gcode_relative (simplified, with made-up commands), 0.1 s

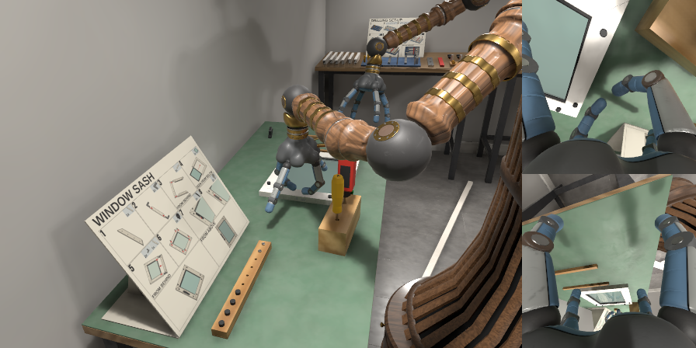R 418 -483 79, 12 32 -94, -42 87 25, 195, tips 0 -109 179, 110 0 179, 0 110 179, -110 0 179. L 601 137 58, 0 0 -100, -90 43 0, 22, tips 0 21 163, 146 0 158, 0 -21 163, -146 0 157. Base. Camera 442 1147 653, 23 -86 -46, -97 -23 -6

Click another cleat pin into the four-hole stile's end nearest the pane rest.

T2 G91 G1 X9.3 Y24.8 Z-0.6 A0.0 B0.0 C0.0 S21.6
